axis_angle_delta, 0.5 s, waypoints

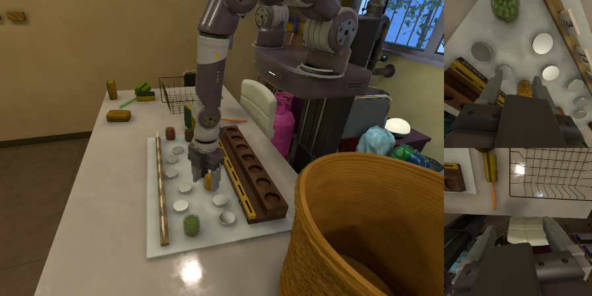R 181 -440 360, 0 0 -100, 24 -97 0, 94. L 406 249 98, 1 1 -100, 65 -76 0, 59. Base. Camera 512 809 582, -22 -81 -54, -97 24 3

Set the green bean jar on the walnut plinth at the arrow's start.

right position: 0.0 0.0 0.0; rotation: 0.14 -0.99 0.00 0.1
left position: 4.6 8.2 -0.1; rotation: 0.00 0.02 -1.00 31.1
base: 0.0 0.0 0.0
